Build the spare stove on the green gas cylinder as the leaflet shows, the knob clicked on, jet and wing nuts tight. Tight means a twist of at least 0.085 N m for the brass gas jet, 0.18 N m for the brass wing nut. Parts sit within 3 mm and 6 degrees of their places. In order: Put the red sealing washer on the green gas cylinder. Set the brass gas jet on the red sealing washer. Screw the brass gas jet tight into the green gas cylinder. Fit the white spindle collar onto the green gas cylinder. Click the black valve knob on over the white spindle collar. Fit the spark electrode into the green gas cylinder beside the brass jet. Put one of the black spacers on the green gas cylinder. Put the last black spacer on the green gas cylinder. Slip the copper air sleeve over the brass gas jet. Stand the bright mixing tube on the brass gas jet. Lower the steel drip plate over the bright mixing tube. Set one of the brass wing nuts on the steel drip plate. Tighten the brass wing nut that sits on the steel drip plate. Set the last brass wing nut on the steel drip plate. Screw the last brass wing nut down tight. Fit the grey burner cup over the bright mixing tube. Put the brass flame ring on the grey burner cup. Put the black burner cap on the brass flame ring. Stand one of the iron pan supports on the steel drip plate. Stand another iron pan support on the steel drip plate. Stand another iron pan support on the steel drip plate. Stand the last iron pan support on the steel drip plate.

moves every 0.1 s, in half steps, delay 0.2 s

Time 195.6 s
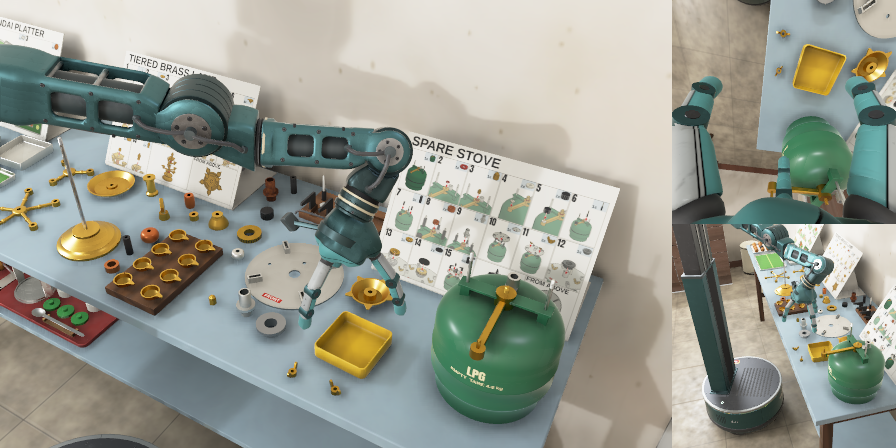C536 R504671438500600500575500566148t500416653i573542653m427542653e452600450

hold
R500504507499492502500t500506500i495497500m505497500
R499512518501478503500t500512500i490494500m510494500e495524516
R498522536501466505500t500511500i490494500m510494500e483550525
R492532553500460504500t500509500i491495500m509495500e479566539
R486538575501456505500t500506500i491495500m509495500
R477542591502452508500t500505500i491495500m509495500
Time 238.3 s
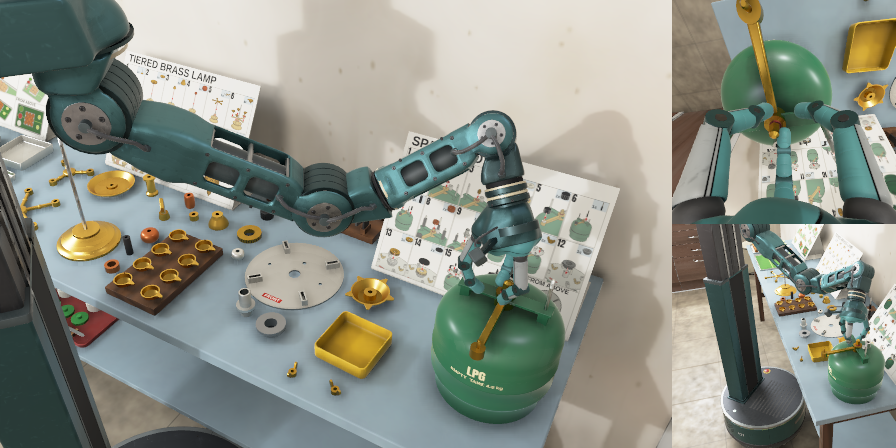C536 R562669440499600500463499593031t500476652i520512652m479512653e495637454

R526502504m507496497
R505500531
R479498543m501499499
R459500530
R453500501m499500501
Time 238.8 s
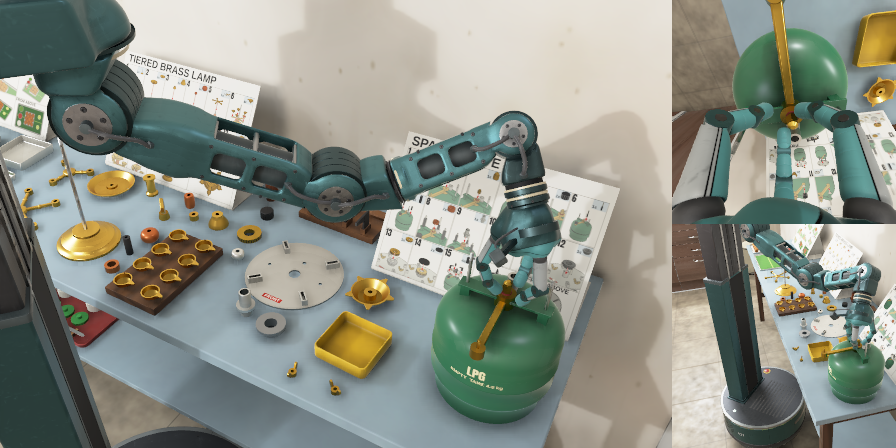C536 R567668440500600500463500593029t500476652i520512652m481511652e498630454

R475500476
R513500472
R532500475
R537498467
R534500475
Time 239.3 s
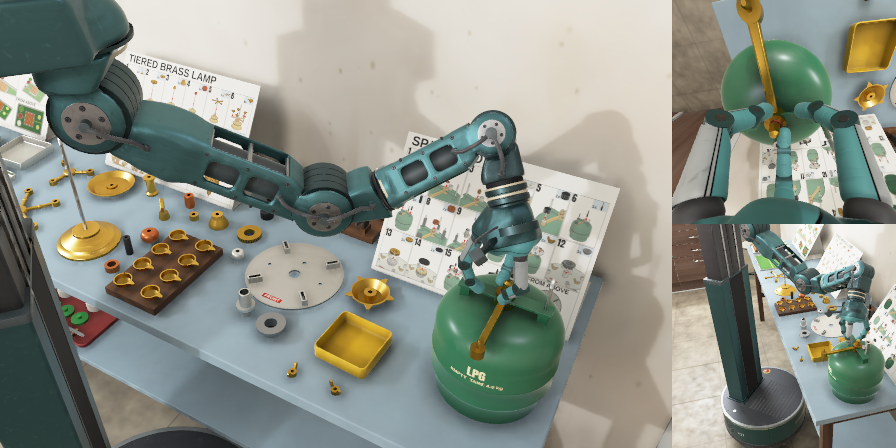C536 R562668440500600500463500593031t500476652i520512652m478512653e495637454

R525502506m507496497
R505500533
R477498543m501499499
R459500528
R456500499m499500501
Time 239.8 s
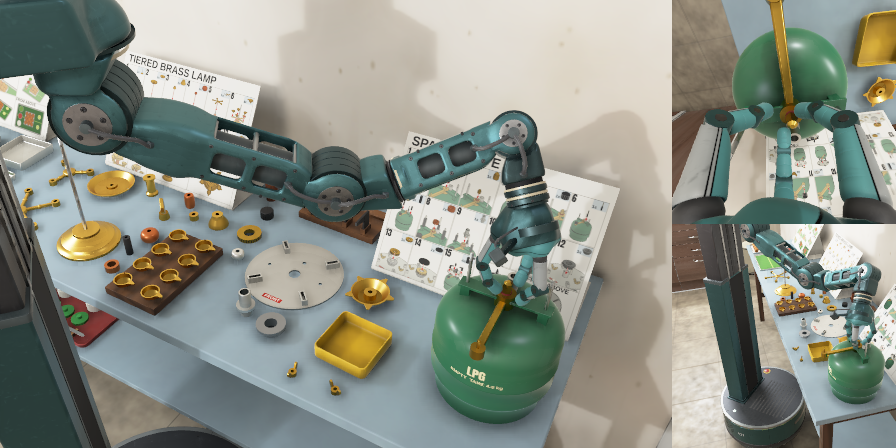C536 R567668440500600500463500593029t500476652i520512652m481511652e498629454

R475500476
R511502471
R532500475
R539498468
R536500475
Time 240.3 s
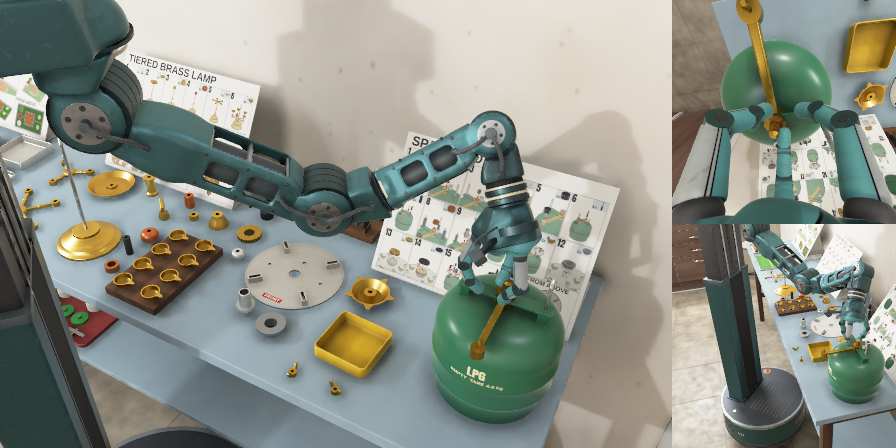C536 R562669440500600500463499593031t500476652i520512652m479512653e495637454

R526502504m507496497
R505500533
R477496543m501499499
R459498530
R454500499
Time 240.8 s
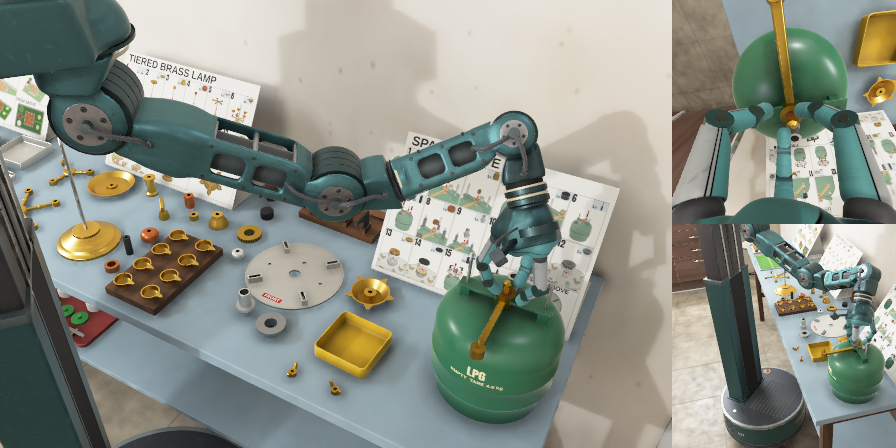C536 R568668440500600500463500593029t500476652i520512652m480511652e498629454

R475502476
R513502472
R533500473
R537498467m499500501
R541498474
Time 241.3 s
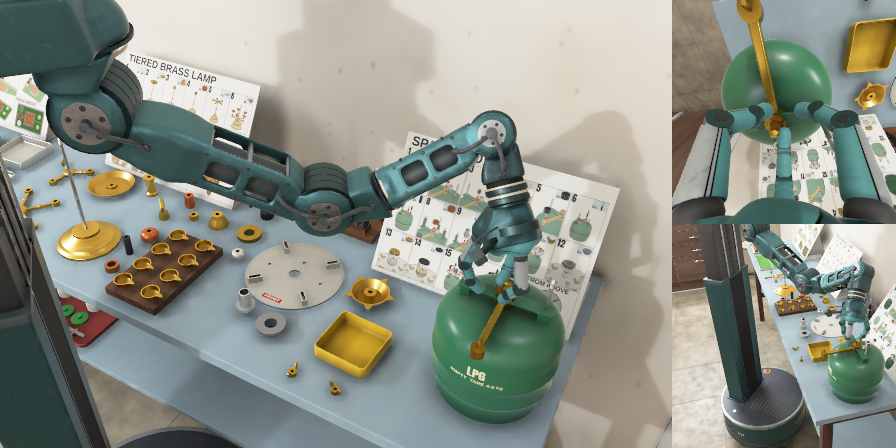C536 R562669440499600500463499593029t500476652i520512652m481511651e495637454

R539504498m498501502
R523506518m496502502
R494504527m497502502
R478500527m499500500
R490496511
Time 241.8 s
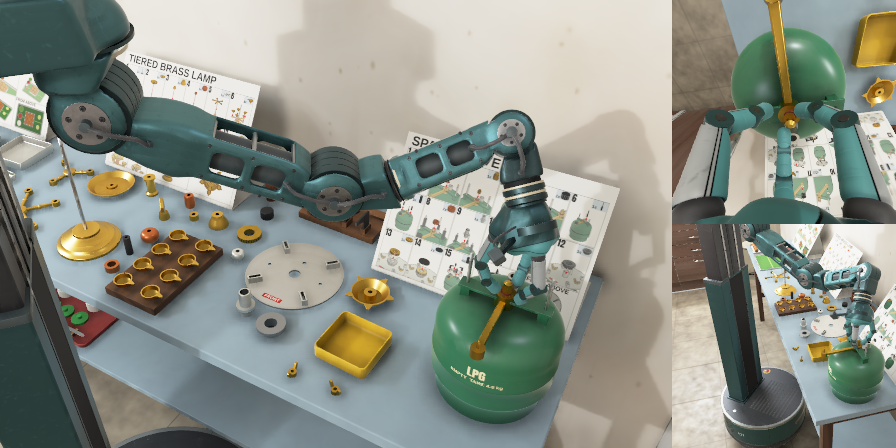C536 R568669440500600500463500593030t500476652i520512652m480512653e498630454

R505496495
hold
hold
hold
hold
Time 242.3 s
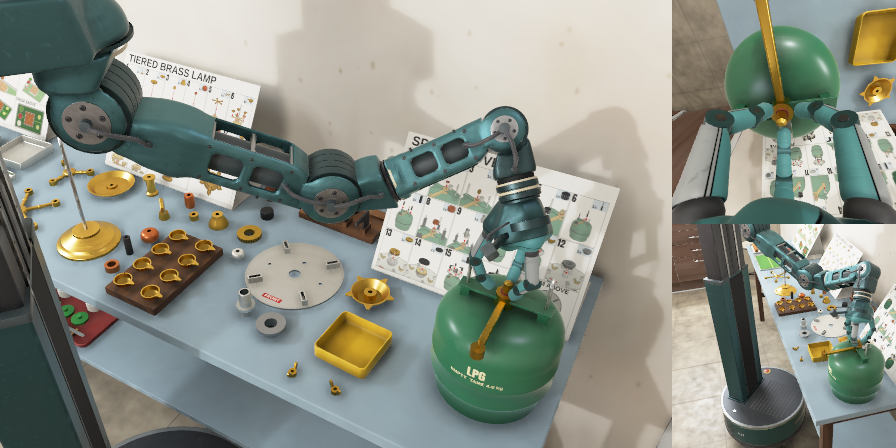C536 R566668441500600500464500593030t500476652i520512652m479512653e497632455

hold
R500500500
hold
hold
hold
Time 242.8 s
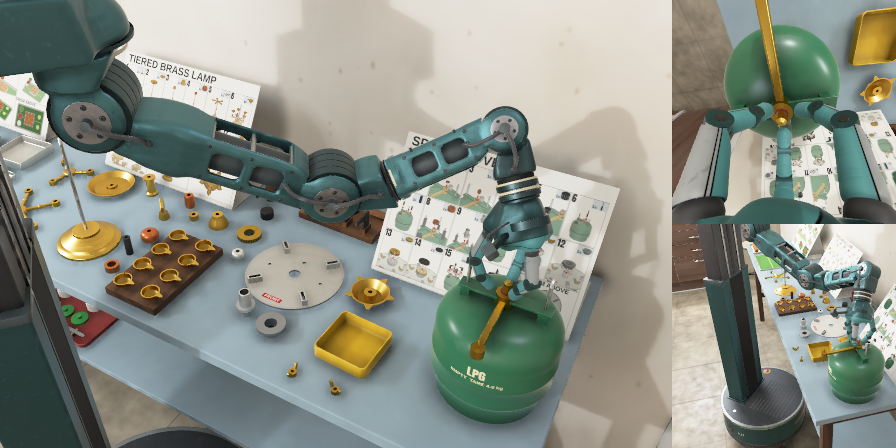C536 R566668442500600500463500593030t500476652i520512652m479512653e497632455

hold
R500500498
hold
hold
hold
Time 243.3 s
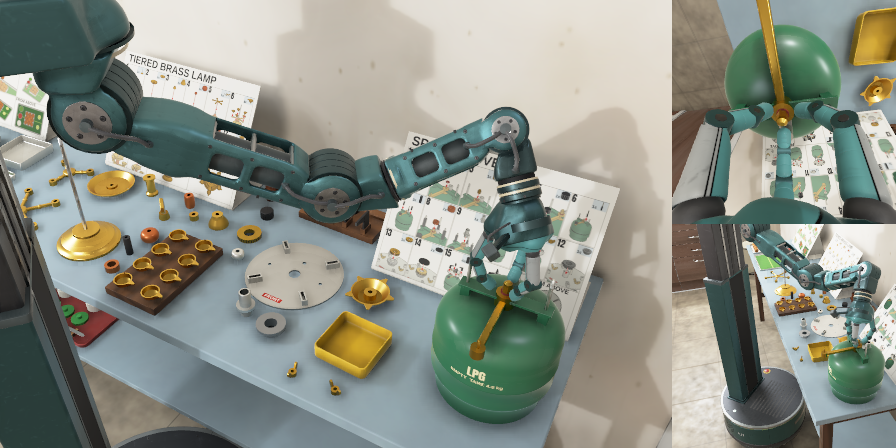C536 R566668442500600500463500593030t500476652i520512652m479512653e497632455

hold
R500498502500464500500t500502500i498499500m503498499
R500500500500430500500t500504500i496498500m505497499
R500500498500418500500m505497500
R500500498500418500500t500504500i496498500m504498500
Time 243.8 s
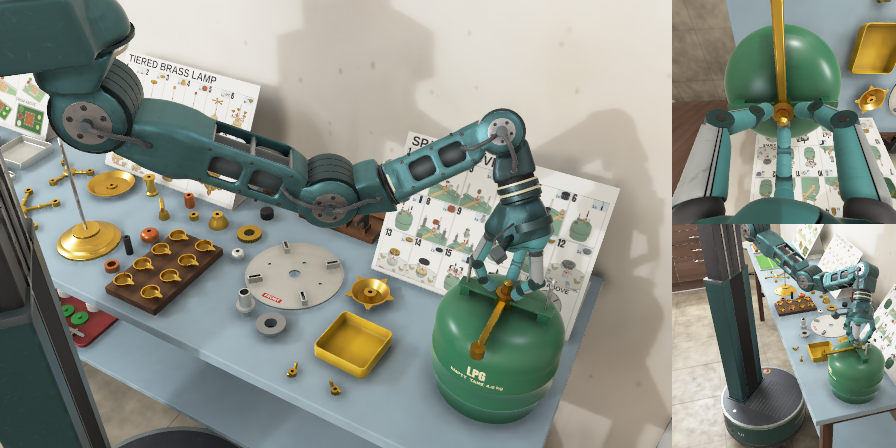C536 R567668442500600500447500585028t500477652i519511652m480511652e497633454

R500500500500418498500t500504500i496498500m504498500
R500500500500424498500i496498500m504497500
R500500498500452500500t500504500i496498500m504498500
R500500500502488500500t500504500i496498500m504498500
R500500500502530500500i496498500m502499500
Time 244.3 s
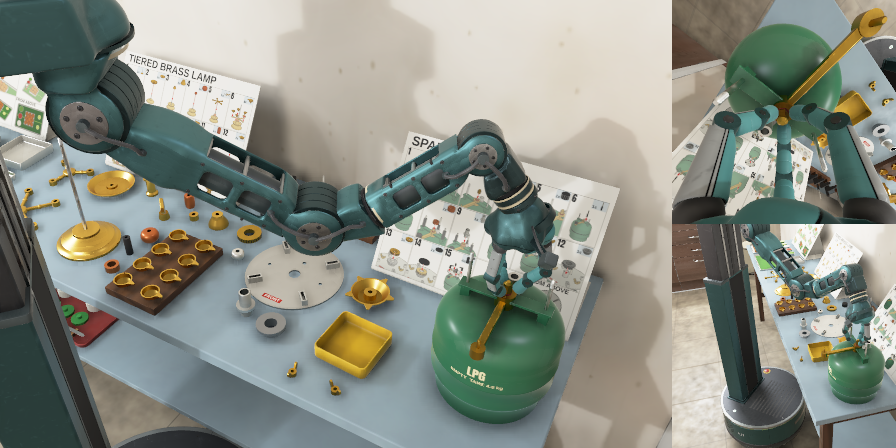C536 R567668442501600499404501528015t500483652i514508652m487508652e492642449

R498500500500564500500t500498500i496497500m500500499
R498500500500578500500t500501500i499499500m502499499
R500500500500580500500t500507497i493496496m510494495
R502500500498580500500t500514494i487492491m516490491
R502500500498580502500t500517491i482490487m521487486
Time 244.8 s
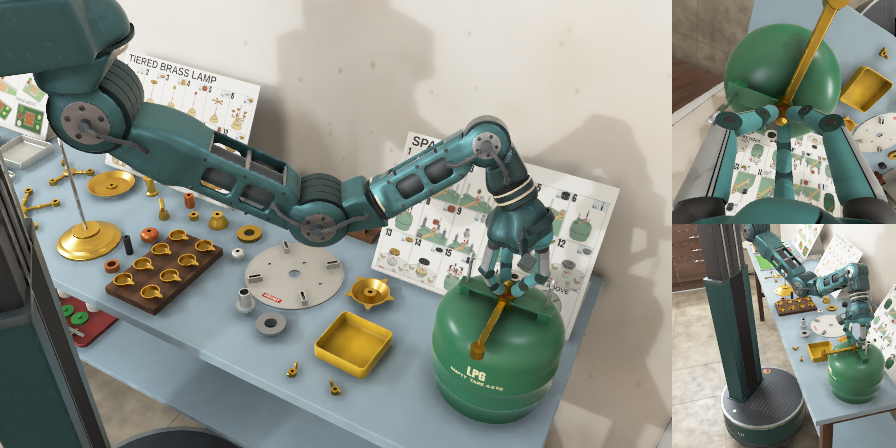C536 R566669442500600501425500566013t500484653i511506653m487508653e493640451

R502498498500580502500i484491489m520488487
R501498496500576500500
R498498498498564500500t500510495i490494494m514491492
R498498498498554500500t500511495i487492492m515490491
R500498498500548500500t500512494i485491491m517489490
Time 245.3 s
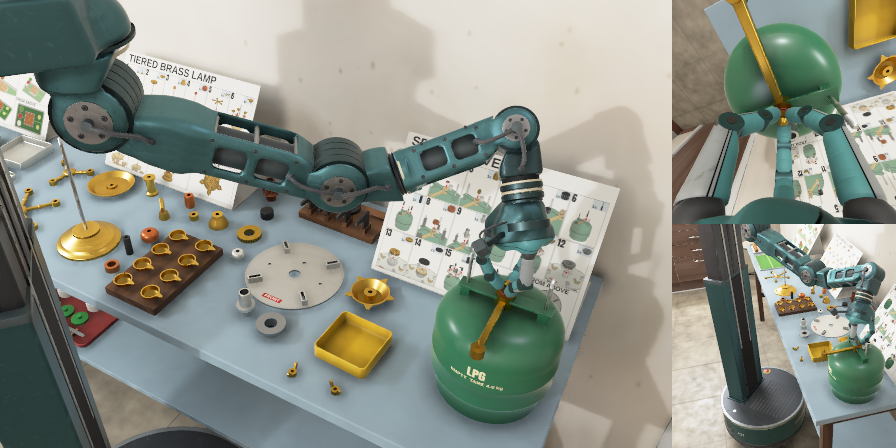C536 R567669442500600500488500599008t500487652i509505651m489506652e499627455

R498498498500534500500t500514492i483490489m519488487
R498498498500516500500t500514493m519488488
Rm519488488
Rm519488488
Rt500513493i484491489m518488488
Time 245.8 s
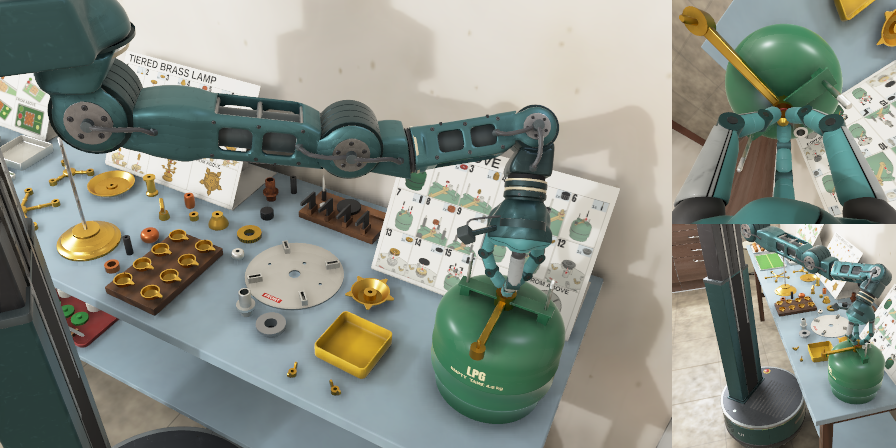C536 R567669442500600499517501598008t500487652i509505652m488507652e504612455

R498498498500498500500t500506497i492495496m509494495
R498498498500492500500t500499500i500500501m501500500
R498498498500476500500i501500500m499500500
R498500498500456500500t500498500i501501500m499501500
R500500498500440500500t500498500i501501499m499501499
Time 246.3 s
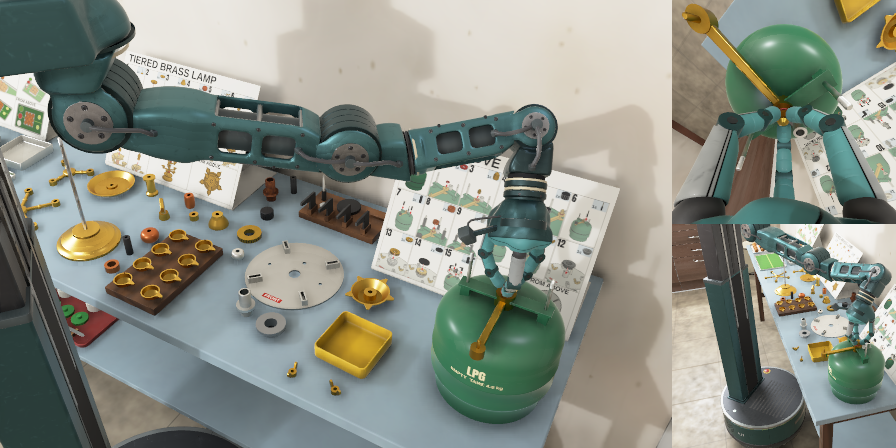C536 R567668442500600499513501599011t500486652i511506653m487507653e503614455

R500500500500430500500t500496500i503501499m498501499
R500502500500446500500t500492500i509505499m493504499
R500502500500476500500i509505500
R502500500i506504501m495503500
Rm498501500
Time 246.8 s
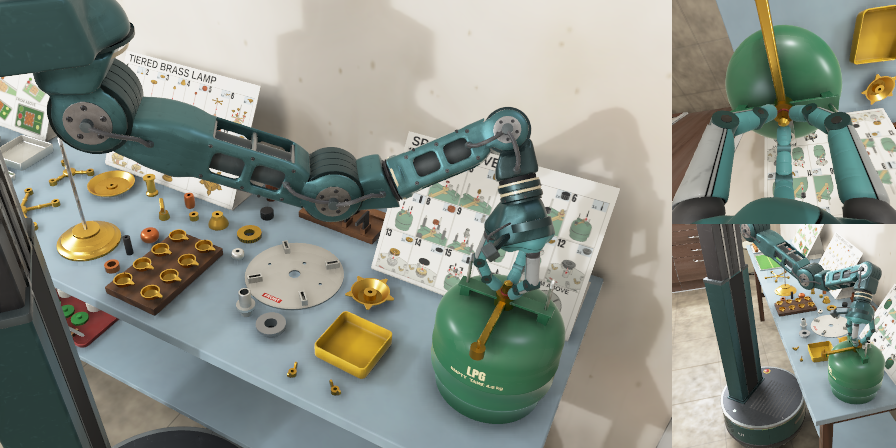C536 R567669441500600499464501593023t500480652i516509652m483510652e498631455

hold
hold
R500500500500474500500t500502500i497498500m503499500
R500500500500446500500t500504500i495497500m504498500
R498500500500436500500
R498498500500440500500t500504501i495497500m504498500
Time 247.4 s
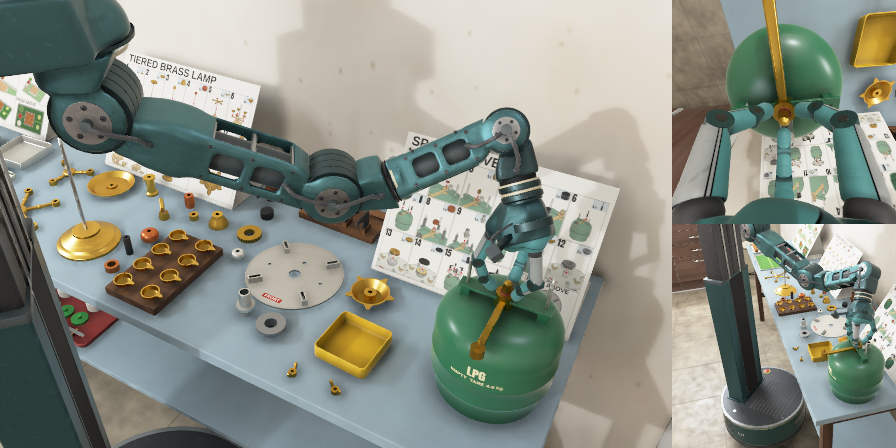C536 R567668442500600500456500590030t500477652i520511653m480512652e497633454

R500500498500464500500t500504501i495497500m504498500
R502500498500492498500t500504500i495497500m504498500
R500500500500526500500t500506500i495497500m504498500
R500500502500556500500t500506500i495497500m504498500
R500500502500568500500t500505500i499499500m500500499
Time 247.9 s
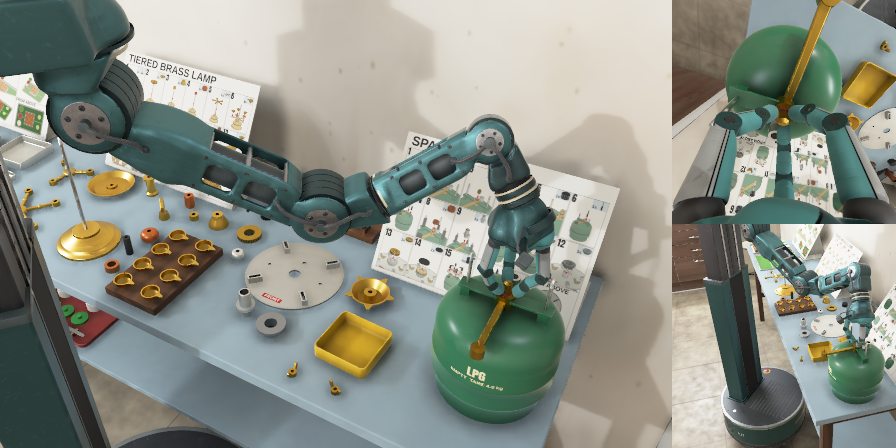C536 R567668441500600499425501566015t500483653i513507653m485509652e494639452

R500500502500564500500t500505497i492495495m507496496
R500500500500540500500t500510494i484491490m515491491
Rt500514491i479488485m521488487
Rt500511494i482490489m518490490
Rt500508496i485492491m515492492
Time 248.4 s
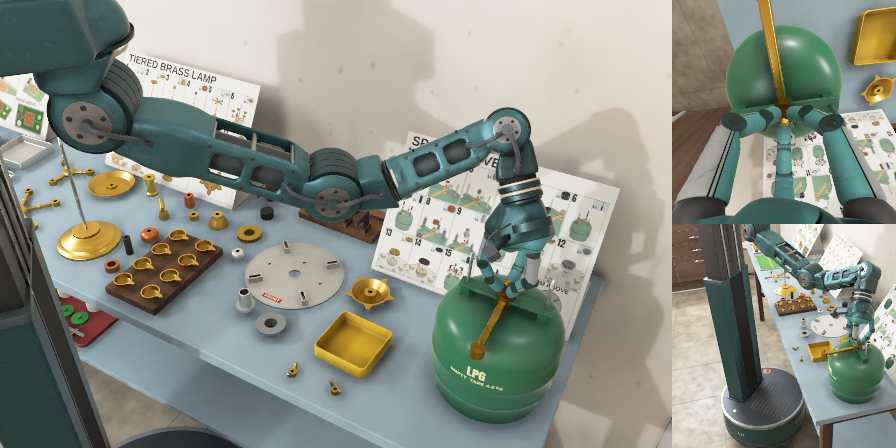C536 R567669441500600500466500594010t500488652i511506653m486508652e498631455

R502498502t500505497i489494494m511494495
Rt500502499i496498498m504498498
Rt500500499i501500500m499500500
Rt500499500m499501500
Ri501501500m498501500
Rt500498500i501501500m498501500
R500500500t500494500i506503499m495503500
Rt500490500i509505499m494503500
Rt500492500i507504499m496502500
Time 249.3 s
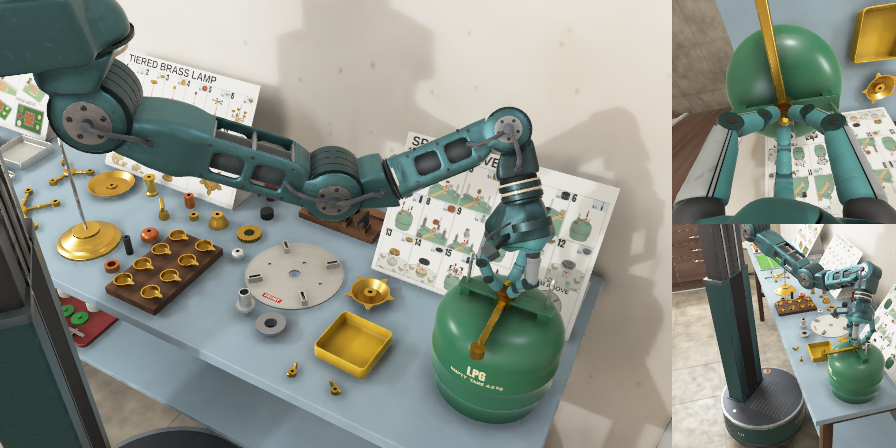C536 R567668442500600500466500594015t500485652i513507653m484509653e498630455

Rt500496500i504502500
hold
R500500500500498500500
R500500502500494500500
hold
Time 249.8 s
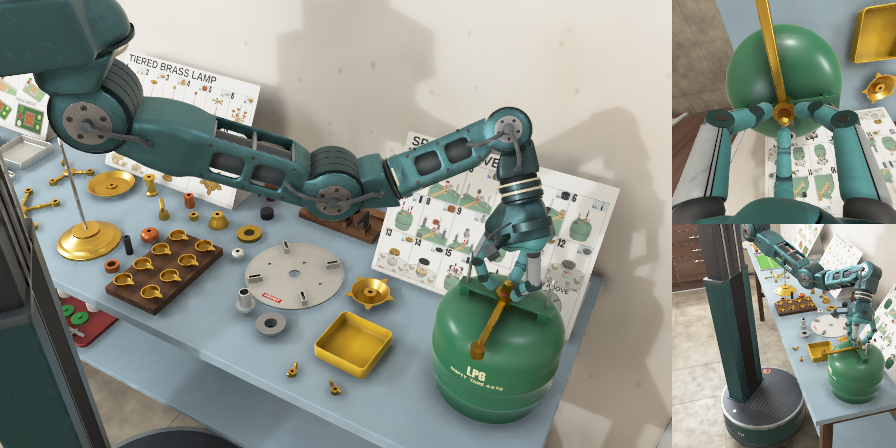C536 R567668442500600500466500594030t500476652i520512652m480512653e498630455

R500500500500498500500
R500500500
hold
hold
R500478500t500501500i498499499m502499499
R497452504500496500500t500507498i491495496m509495496
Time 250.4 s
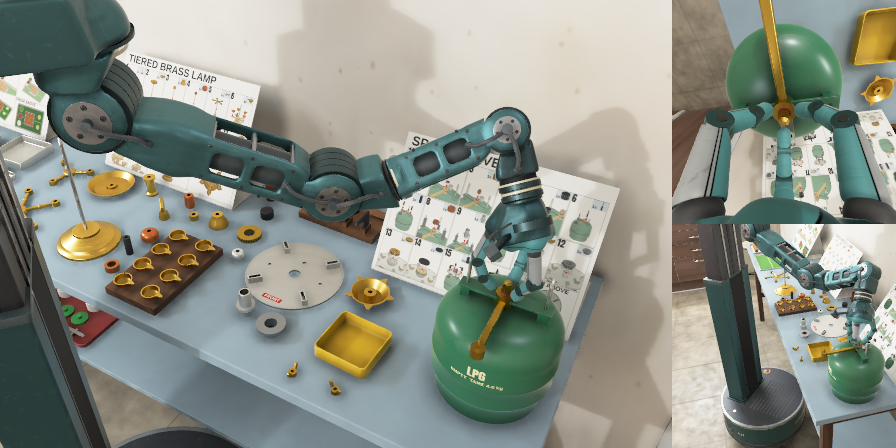C536 R567668442500600500463500593030t500476652i520512652m480512653e498631455

R493434519500484500500t500501499i498499499m502499499
R485432542500472500500t500507497i491495496m509495496
R473446573500464500500t500497501i504502502m497502502
R459468597500460500500t500503499i497498499m503498499
R449490607500460502500t500507498i492496497m508496497
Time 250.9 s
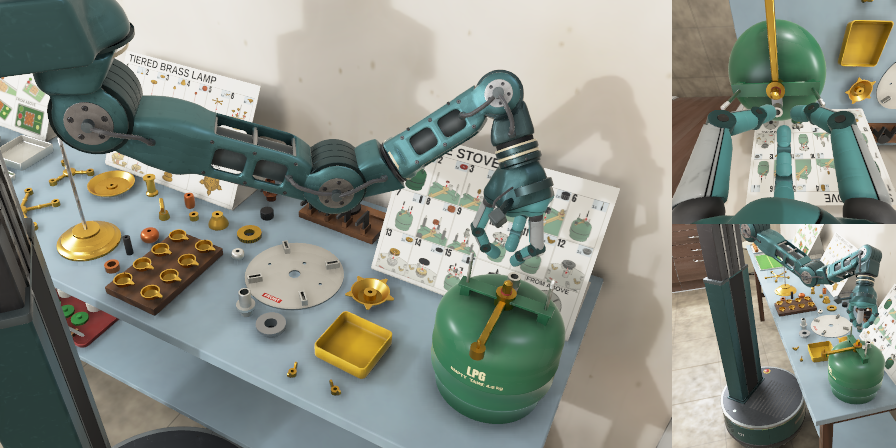C536 R565654448501600500450501587017t500482650i514508650m486508650e498629457

R447504609500460502500t500509496i489494494m511494494
R443516606500462502500t500496503i506503503m494503503
R439522604500464500500t500492504
R438528602502464500500
R438534602502464502500
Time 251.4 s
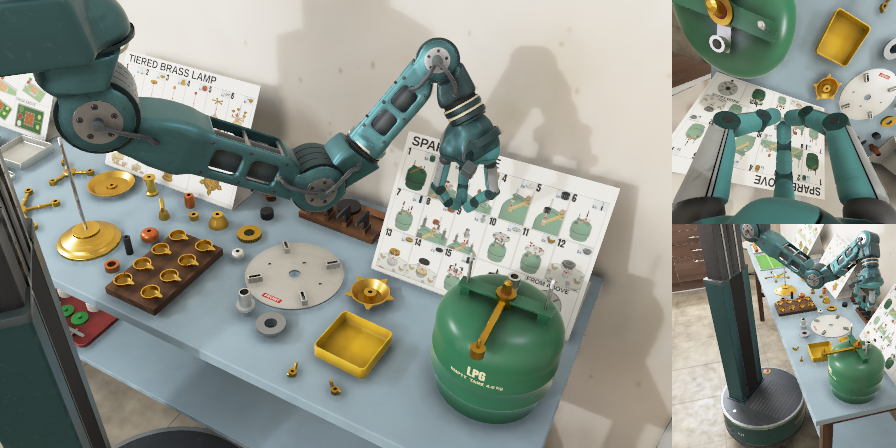C536 R550654477501600499422501562011t500484650i511506649m489506649e490639472

R438538598500466502500
R437542595500468502500
R437544595502468500500
R437546595502470500500
R437548593500470500500
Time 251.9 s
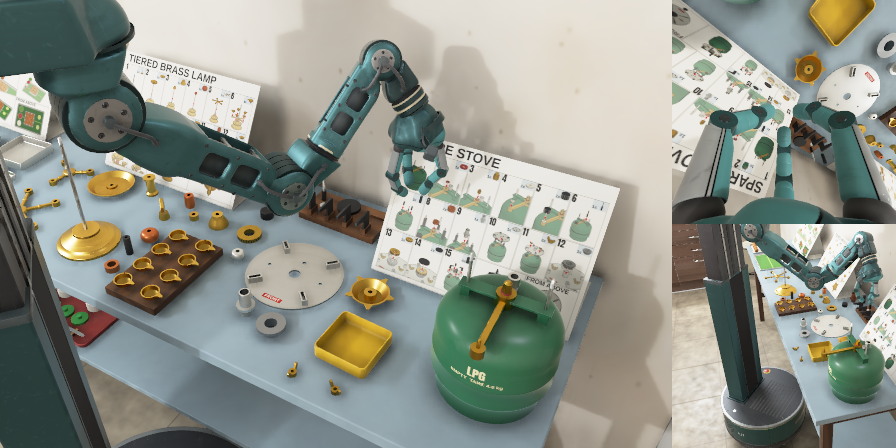C536 R533664504501600499406501534025t500479653i518511652m482511652e476650484

R437548593500470500500
R439550592502472500500
R439554592502472502500
R441556592502472502500
R443558592502474500500
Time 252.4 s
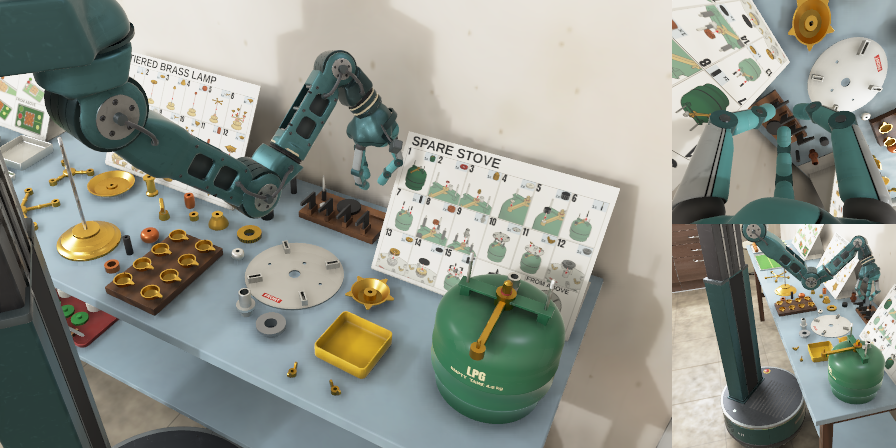C536 R516677530501600500400501506025t500479653i518511652m482511652e462658492

R445560591502474498500
R446562589500474500500
R451564581500476500500
R458562572502478500500
R468560560502480500500
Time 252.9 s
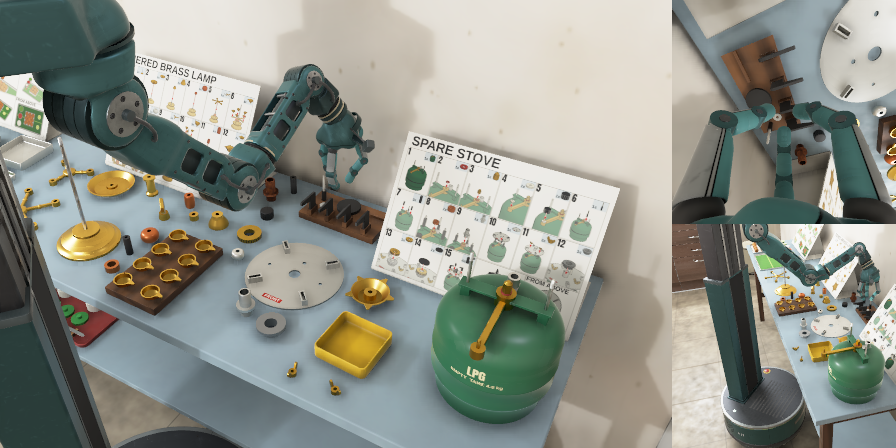C536 R500694555500600499402500481025t500479653i518511652m482511653e451659499

R477554547502484498500
R485546532502488498500
R491536519502490500500
R497520508
R500506502
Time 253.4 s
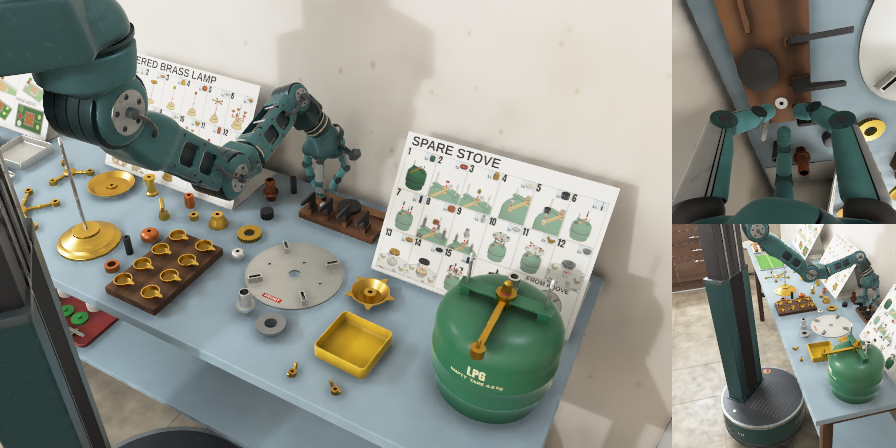C536 R493709568500600499406500465025t500479653i518511652m482511653e447657504

hold
hold
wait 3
R502500498
hold
R502500500
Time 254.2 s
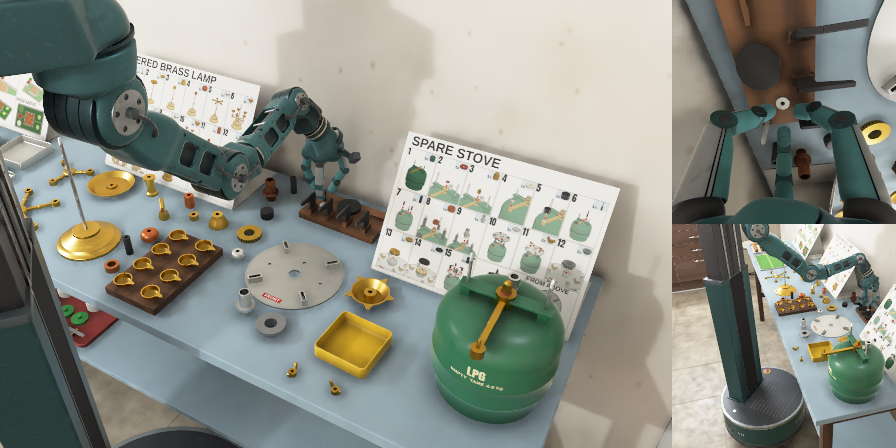C536 R492711569500600500407500464025t500479653i518511652m482511653e446657504

hold
R500500500
R500502500
R500512500
R502524502
R502532502
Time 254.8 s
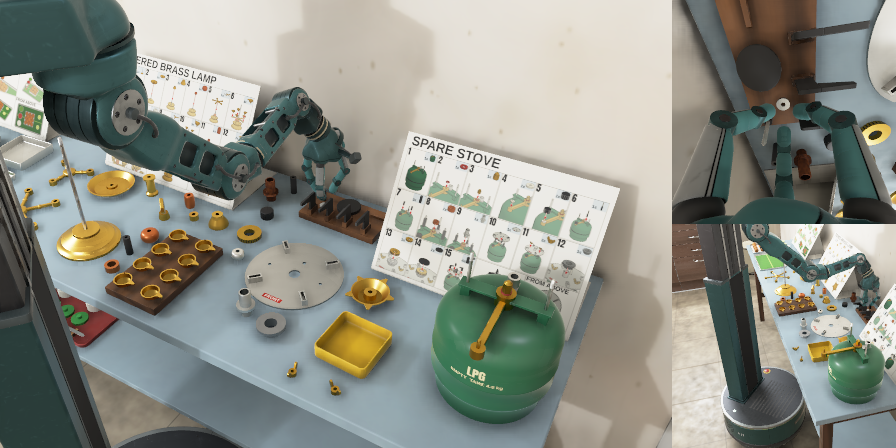C536 R493711569500600500407500464025t500479653i518511652m482511653e447657504

R500532500
R500528500
R500522500
R500512500
hold
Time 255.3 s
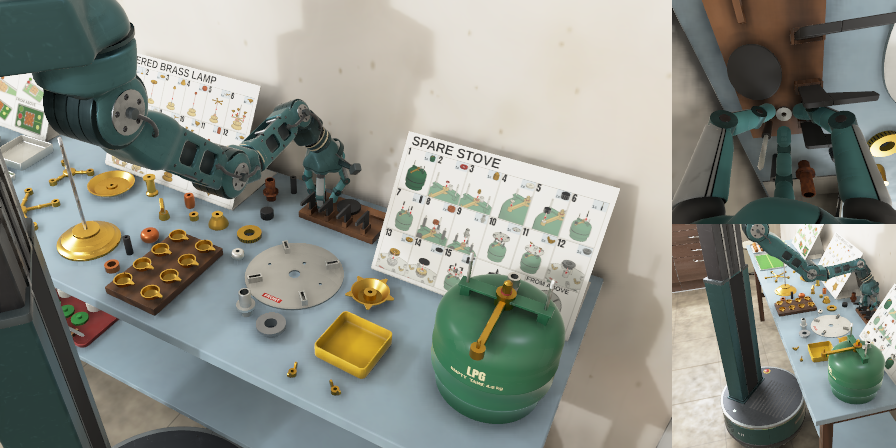C536 R493719569500600500407500464025t500479653i518511652m482511653e447656504

hold
Rt500505500i496498500m504498500
hold
Rt500505500m504498500
Rt500505500i496497500m504498500
Rt500505500i496498500m504498500
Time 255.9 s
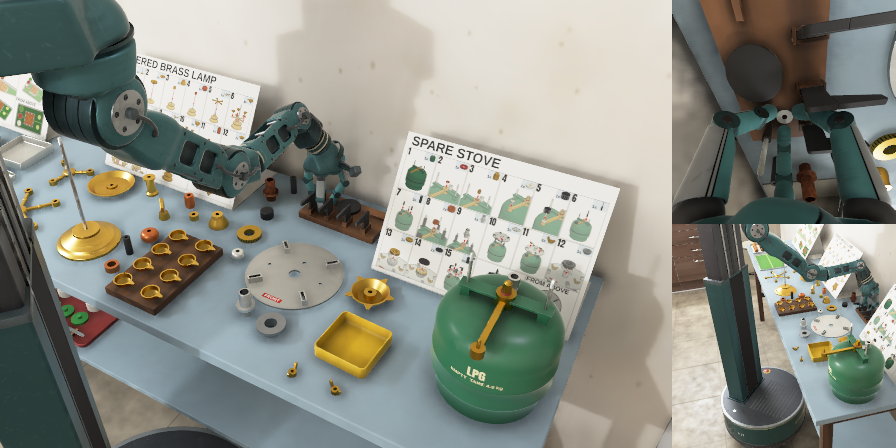C536 R493720569500600500407500464020t500483653i516509652m484509652e447656504

Rt500505500i496498500m504498500
Rt500503498i497498498m503498498
Rt500505497i493496496m507496496
Ri493496496
Rt500505498
R498504498i493496497m506496497
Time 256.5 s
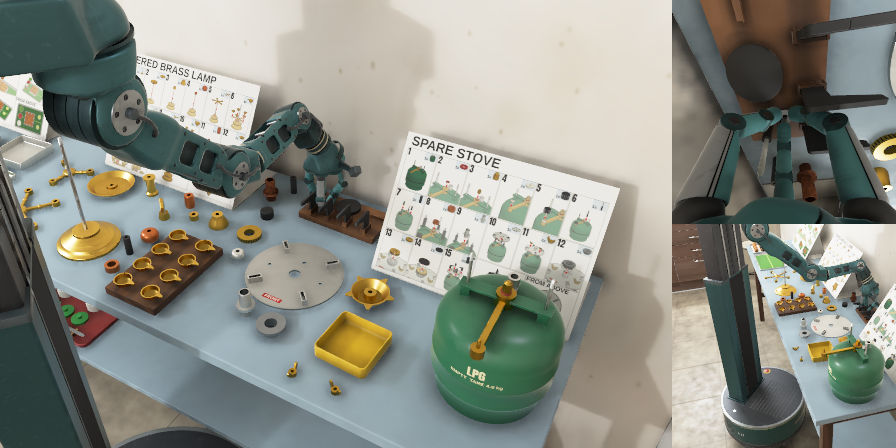C536 R493720570500600500407501464008t500489651i512507651m489507651e447656504

R498500498t500503498i492496496m507496496
R498494498t500504498i491495495m509495495
R500488498i490494495m510494495
R500484500t500506497i489494494m511494494
R500482500i488493493m512493493
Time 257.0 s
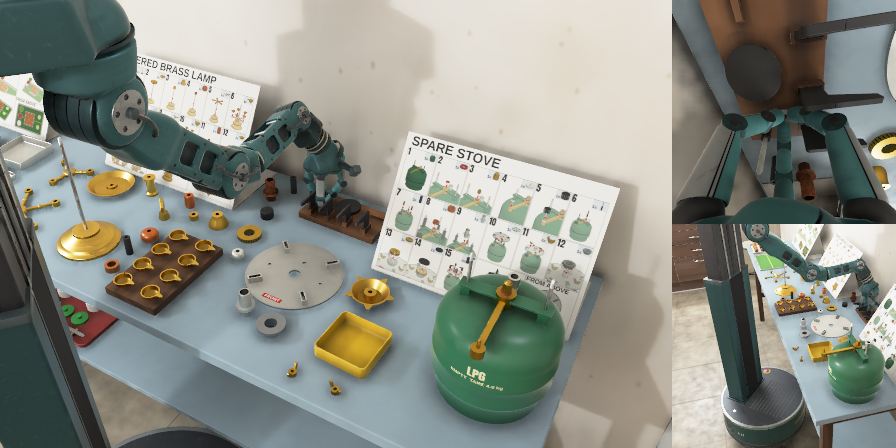C536 R493719569500600500407500464006t500491650i511507652m489506651e447657504

R500480500t500507496i487493492m513493492
R500482500t500508495i486492491m514492491
R500486500t500509495i485491491m515491491
Rt500510495i484491490m516491490
Rt500511494i483490489m517490489
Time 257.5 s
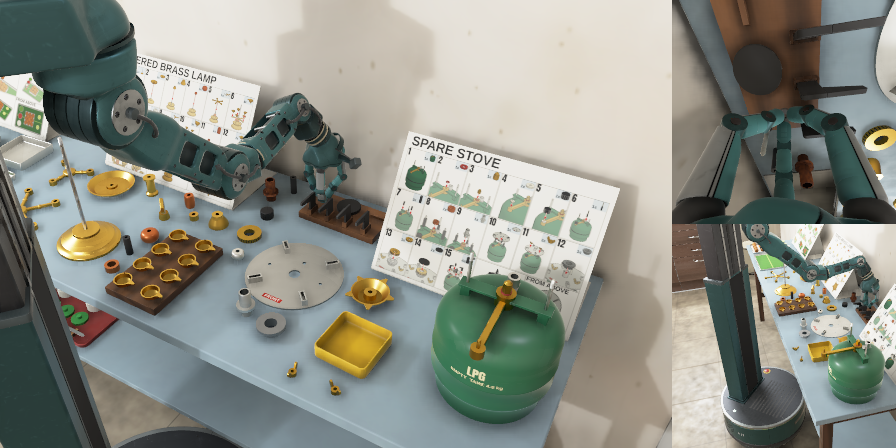C536 R493714569500600500407500464006t500491650i511506652m489506652e447657504

Ri482490488m518490488
Rt500512493
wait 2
R503480496500504500500
R506460489500510500500
R511444471500518500500
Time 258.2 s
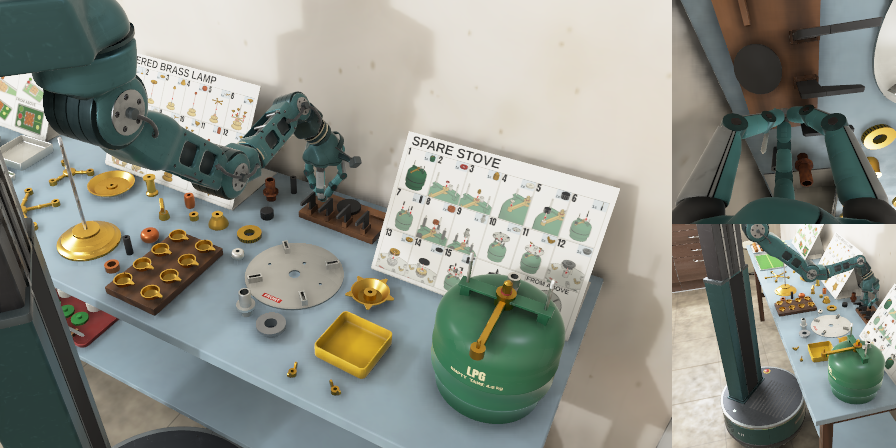C536 R493713569500600500407500465006t500491651i511506652m489506652e447657504

R518438452500522500500
R526438427500526500500
R533442406500528502500
R537450394498528502500
R538458388498526500500
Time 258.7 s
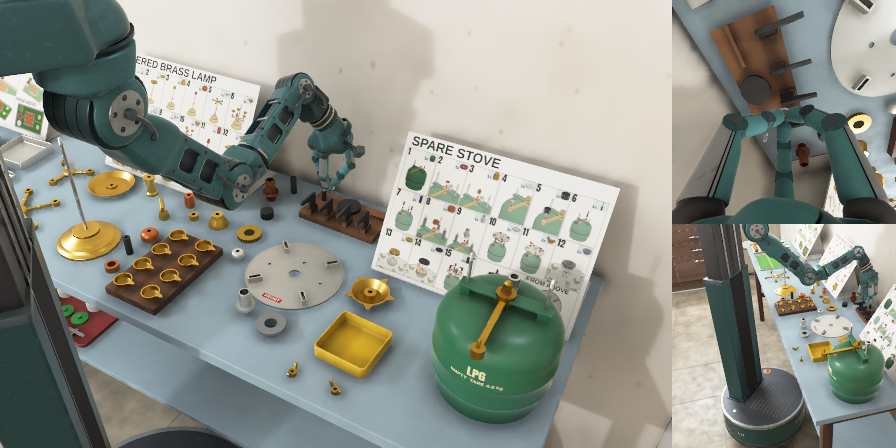C536 R498697556501600501401501483006t500491651i511506652m489506652e448660500

R537466382498524500500
R537472380498524502500
R539476381498524502500
R539478381498522502500
R537478378498520502500
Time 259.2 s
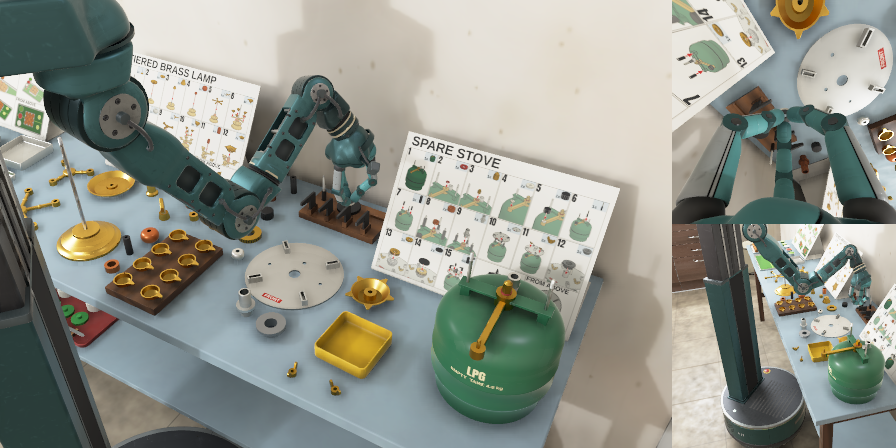C536 R508687525501600501400501507006t500491651i511506652m489506652e452666487

R537478380498520500500
R539482381498520500500
R539482381498520500500
R540480383498518500500
R542478383498518500500
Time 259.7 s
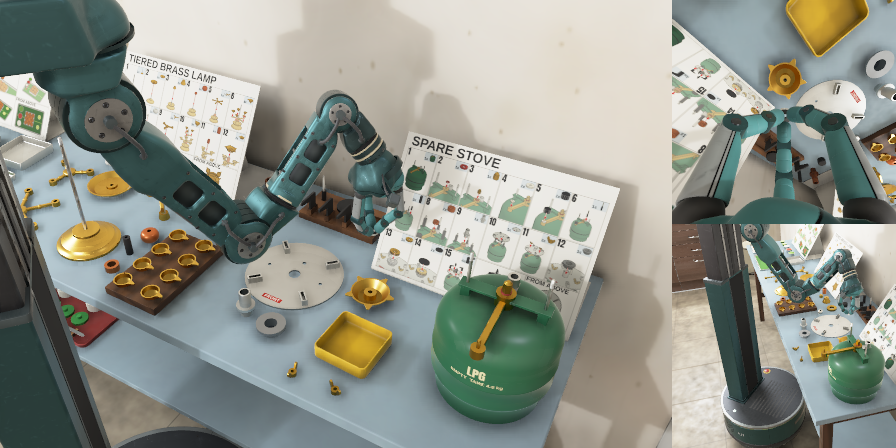C536 R519681492500600501404500527006t500491651i511506652m489506652e458668474

R542478383500518500500
R542478383500518500500
R544476385498516500500
R546474386498516500500
R548472386498516500500
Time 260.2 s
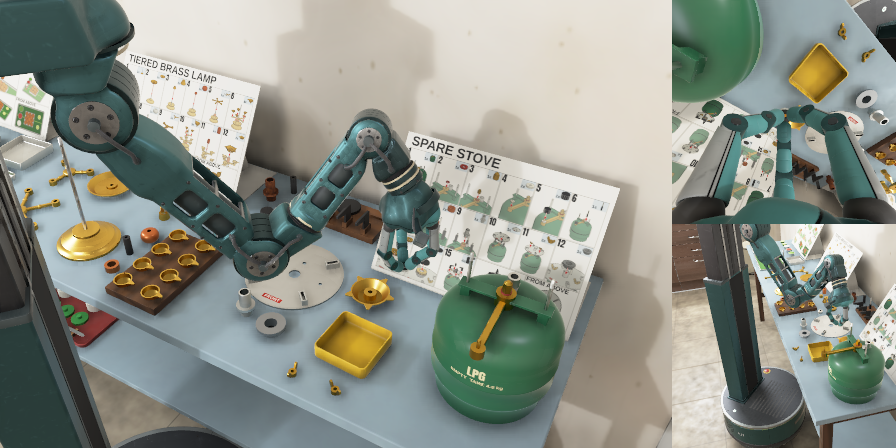C536 R530675460500600501410500543006t500491651i511506652m489506652e468666461

R549474390498516500500
R549474394498514500500
R546474402500512498500
R540478415500512498500
R533482430498512498500
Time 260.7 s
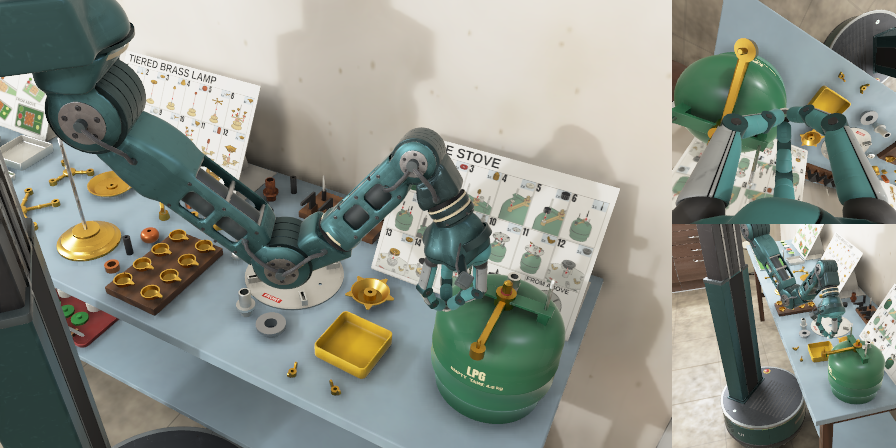C536 R543668430499600500416500555006t500491651i511506652m489506652e480657446

R527488445498510498500
R521494459498508500500
R512498478
R503498494500502498500
hold
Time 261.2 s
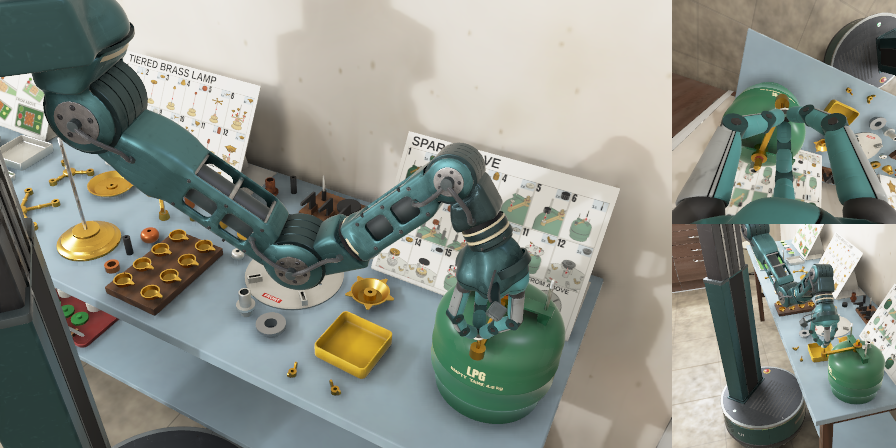C536 R551665414500600500422500562006t500491651i511506652m489506652e486648436

hold
hold
hold
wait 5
R500506498498500502500
R500512498
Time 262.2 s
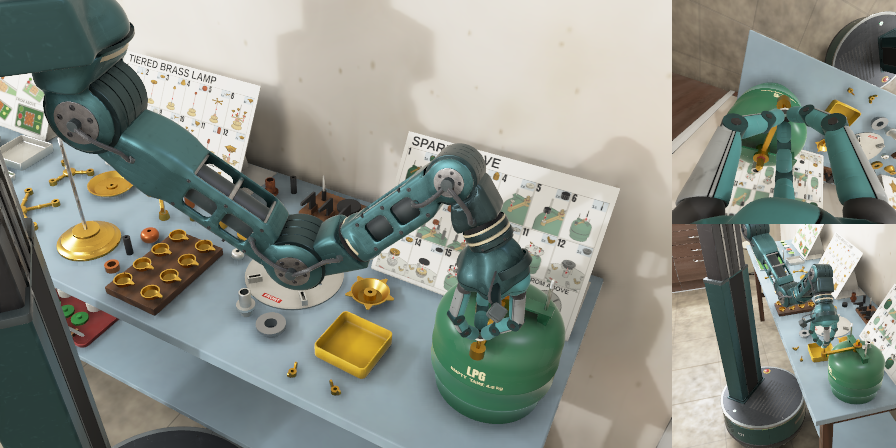C536 R551665414501600500422500563006t500491651i511506652m489506652e486648436

R502516500
R502514500
R500508500
hold
hold
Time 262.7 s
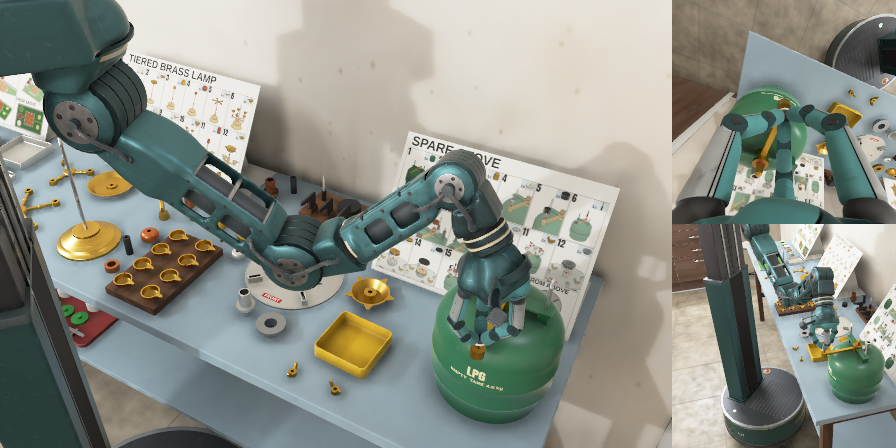C536 R551667414500600499422501563006t500491651i511506652m489506651e486649436

hold
R502506500
R502506502
R499506504
R498506502
R496506499
R496506497
R499506496
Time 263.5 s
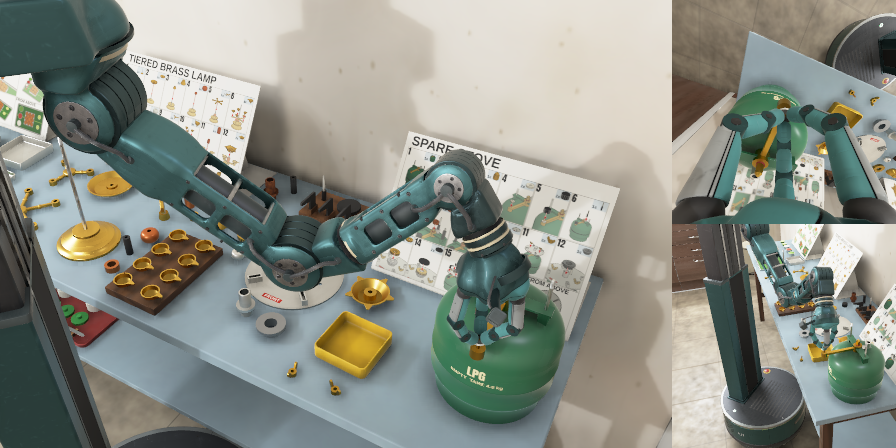C536 R551667414500600499422501563006t500491651i511506652m489506651e485649436

R501506496
R503506496
R505506497
R504506499
R504506501
